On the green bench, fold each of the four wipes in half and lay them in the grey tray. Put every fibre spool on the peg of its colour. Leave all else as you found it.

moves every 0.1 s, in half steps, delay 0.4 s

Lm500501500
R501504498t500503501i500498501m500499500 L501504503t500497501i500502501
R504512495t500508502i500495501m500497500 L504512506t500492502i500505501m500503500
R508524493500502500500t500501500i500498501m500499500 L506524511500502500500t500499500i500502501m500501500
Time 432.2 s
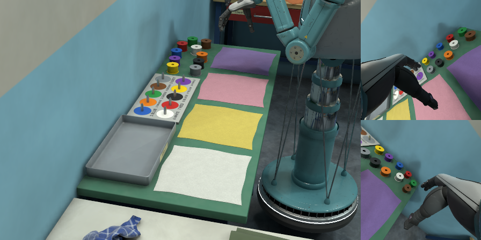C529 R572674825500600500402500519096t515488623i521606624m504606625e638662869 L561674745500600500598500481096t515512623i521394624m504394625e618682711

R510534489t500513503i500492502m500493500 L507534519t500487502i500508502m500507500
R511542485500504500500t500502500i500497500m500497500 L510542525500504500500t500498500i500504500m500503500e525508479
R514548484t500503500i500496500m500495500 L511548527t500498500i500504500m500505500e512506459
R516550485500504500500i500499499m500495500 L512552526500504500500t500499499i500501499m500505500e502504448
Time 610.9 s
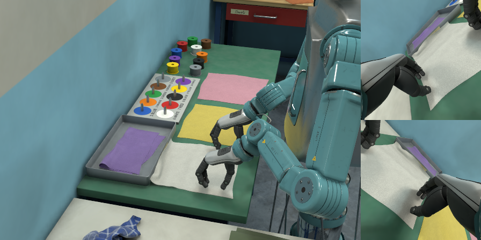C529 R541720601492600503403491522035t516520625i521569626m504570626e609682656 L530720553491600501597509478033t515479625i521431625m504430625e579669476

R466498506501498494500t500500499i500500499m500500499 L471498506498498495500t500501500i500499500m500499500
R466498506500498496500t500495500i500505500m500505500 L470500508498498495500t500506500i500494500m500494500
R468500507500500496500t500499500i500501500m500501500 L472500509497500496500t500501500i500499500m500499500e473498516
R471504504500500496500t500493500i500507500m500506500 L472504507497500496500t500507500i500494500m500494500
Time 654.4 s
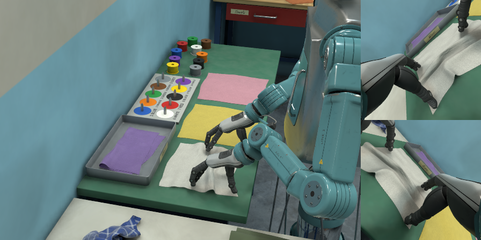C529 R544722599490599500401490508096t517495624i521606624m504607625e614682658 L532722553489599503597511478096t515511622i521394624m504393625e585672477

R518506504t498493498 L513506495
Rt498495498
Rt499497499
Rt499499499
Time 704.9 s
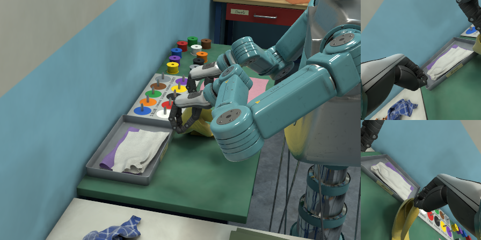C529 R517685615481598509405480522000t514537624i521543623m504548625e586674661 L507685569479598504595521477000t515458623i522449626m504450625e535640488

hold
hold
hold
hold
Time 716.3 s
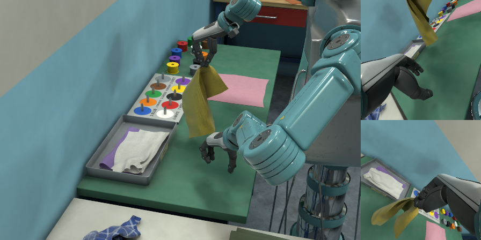C529 R522655616497600505409495541000t514537624i521543623m504548625e554600675 L535708561508598517573506432057t515489625i521417626m504417625e551639466

R499500506500514500500 L490492513511488490500t500503500i500497500m500497500
R500498504500514500500e498484486 L490492513511488490500t500503500i500497500m500497500
R500500504500516500500e498480486 L491492514511490490500t500503500
R499500506500516500500 L490492511511490492500t500503500i500497500m500497500
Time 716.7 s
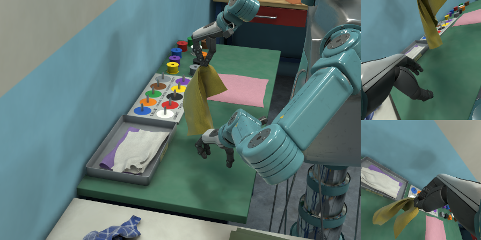C529 R522655617497600506415495552000t514537624i521543623m504548625e553596673 L533706564513596525579505438063t515492625i521414626m504414625e550639467

R499500506500516500500e499484488 L490490513511490492500
R499500506500516500500 L490490513511490492500t500503500i500497500m500497500
R499498506500514500500e500484487 L490492513511490490500
R499500506500514500500e501482489 L491492514511488490500t500503500i500497500m500497500
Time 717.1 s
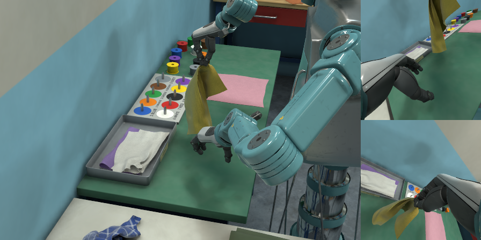C529 R522655618498600506421495561000t514537624i521543623m504548625e553592671 L531704567518592534584504445069t515495625i521411626m504411625e550640468

R499498506500516500500e501478485 L491492514511488492500
R500498504500516500500 L491492514511490492500t500503500m500498500
R499500506500516500500e499490488 L491494515512490493500
R499500506500516500500e501486489 L491494518513490495500i500498500m501498500
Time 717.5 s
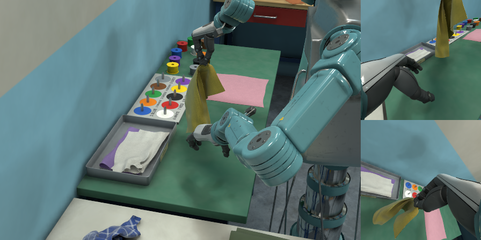C529 R522655620499600506428495569000t514537624i521543623m504548625e553589668 L529702570521588543588502452075t515498625i521408626m504408625e550641468

R499498506500516500500e501482487 L492496521512490497500
R501498507500516500500 L493496523512490497500t500501500m500498500
R499500506500516500500e501486489 L493496525514490498500
R499500506500514500500 L493498525514488498500t500502500i500499500
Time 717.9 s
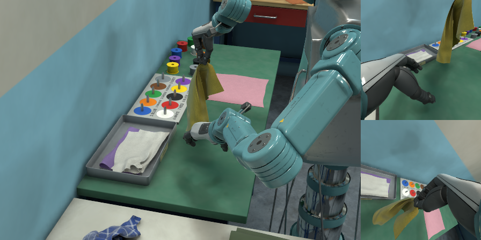C529 R522655621500600506437495578000t514537624i521543623m504548625e553586666 L527700574523583552591500459081t515501625i522406626m504406625e551642469

R499500506500514500500e501486487 L493498523515488496500m500499500
R499500506500516500500e502482486 L493498523515490496500i499498500m500498500
R499498506500516500500 L493496523514490498500
R500498504500516500500 L492496523514490498500t501501500i500499500
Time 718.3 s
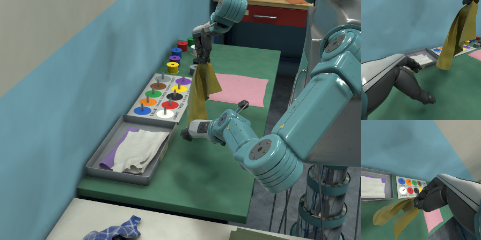C529 R522654622500600506447495584000t514537624i521543623m504548625e553583664 L525699579520577561594502466084t515502625i522404626m504404625e552647471

R499500506501516498500 L492498523514490498500e510524516
R499500506501516498500e500494491 L493498523512490497500t500502500i500499500m500499500
R499500506500516500500 L494496526512488497500t500501500
R499500506499516502500 L493496523515488496500t500501500i500499500m500498500
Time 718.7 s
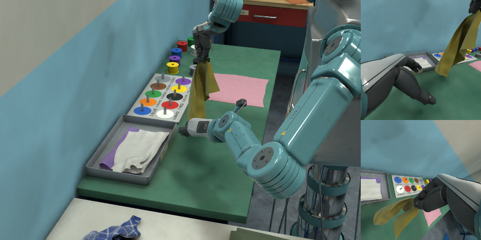C529 R522654623501600506457495590000t514537624i521543623m504548625e553580662 L524698585517569570597503474087t515504625i521402626m504402625e555653474

R499498506500516500500 L493496523515490496500
R499498506500516500500 L493498523514490498500t500501500i500499500m500498500
R499500506500514500500 L492498523512490497500t500501500
R499500506500514500500 L494498522512490497500t500501500i500499500
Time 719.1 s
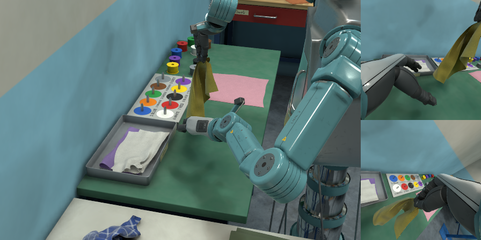C529 R521654625502600506468495594000t514537624i521543623m504548625e553580660 L522697590512561578598503482090t515506624i521401626m504401625e557659478

R500500504500514500500 L495498520512492499500
R500500504500512500500 L494498517510492498500t500501500i500499500m500499500
R500500504500510500500 L495498515510492498500
R500500504500508500500 L498500514508494497500
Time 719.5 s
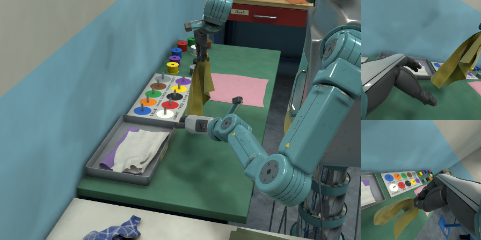C529 R521654626502600505478495598000t514537624i521543623m504548625e552581660 L520696595508553585599502489093t515507624i521399626m504399625e561665482

R501500503500508500500 L497500512507494499500
R499500502500506500500 L498498510505496498500
R499500502500506500500 L498498508504496500500
L497498507
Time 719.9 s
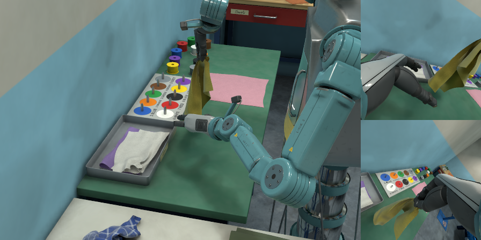C529 R521654627503600505487495599000t514537624i521543623m504548625e552581660 L519696599504546589600501495095t515508624i521398625m504398625e565670487

L498500504503498499500
L500500500
L502502501500500500500
L500500500
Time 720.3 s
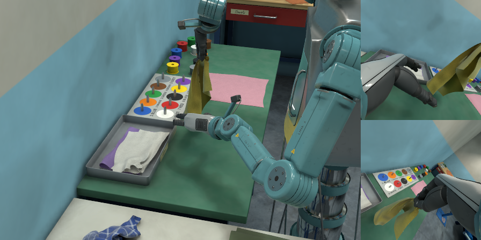C529 R521654628503600505492495600000t514537624i521543623m504548625e552582660 L518695601502543590600500498095t515508624i521398626m504398625e568673489

hold
hold
hold
hold
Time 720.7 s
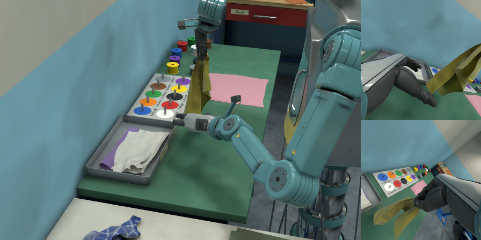C529 R521654628503600505492495600000t514537624i521543623m504548625e552582660 L518695602501542591600500499095t515508624i521398626m504398625e568674490

L502500501500498500500
L503502504500496500500
L506502507500492500500
L506502507500488500500
L506504510500486500500t500497501m500501500e526516521
L508504511500486500500t500499500
L508504511500484500500t500498501
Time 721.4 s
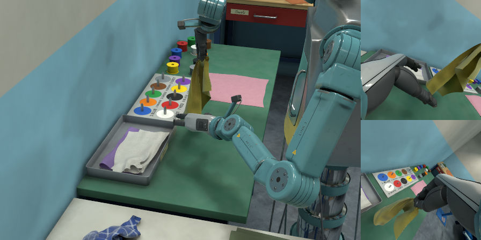C529 R521654628503600505492495600000t514537624i521543623m504548625e552582660 L518695602500542591600500500095t515508624i521398626m504398625e569674491

L509504509500484500500t500493501i500503501m500503500
L508504511500484500500t500501500i500499500m500501500
L508504511500484500500t500496501i500501500m500501500
L508504511500484500500t500503499i500498499m500499500
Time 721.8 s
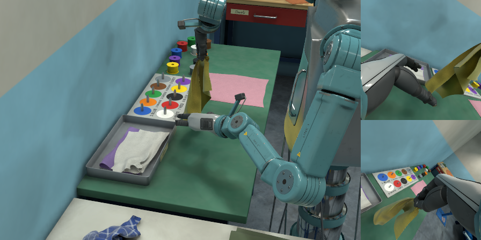C529 R521654628503600505492495600000t514537624i521543623m504548625e552582660 L519696604492542590600500509093t515506625i521398626m504399625e574678495

L508504511500484500500t500501499m500501500
L505506513500486500500t500495501i500501500m500503500
L503508517499486502500t500501499i500499499m500501500
L496512522499488502500t500498500i500496499m500501500
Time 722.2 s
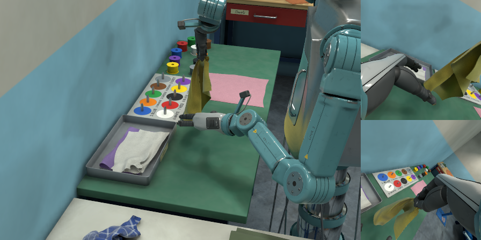C529 R521654628503600505492495600000t514537624i521543623m504548625e552582660 L521697606481542589598500521089t515504625i521400626m504401625e582682502

L493514530500490500500t500503499i500492498m500499500
L489514532500492500500i500496498
L490514531500494500500e497500539
L492510523500494500500t500501500m500501500e494500528
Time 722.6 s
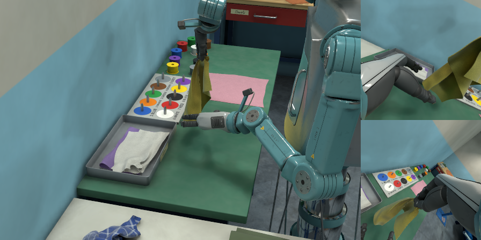C529 R521654628503600505492495600000t514537624i521543623m504548625e552582660 L521698608471542586595500532083t515502626i521406627m504402625e589684509

L495508515t500495501i500500501m500502500e497500521
L497504507t500500499i500501500m501500500
Lt500501500m500499500
hold
